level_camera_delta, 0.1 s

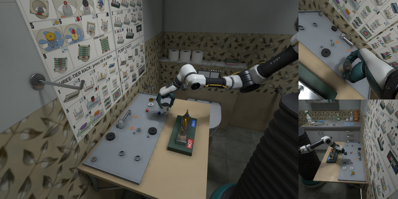R 77 505 706, -1 100 1, -99 -1 16, 33, tips 15 22 124, 24 70 125, 6 70 125, -10 43 56, -22 41 51. Base. Camera 638, -2 55 84, 100 3 0

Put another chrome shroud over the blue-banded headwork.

R554468486499523499485t501518496i499490498m500491497r500500500l500500500 B500500500
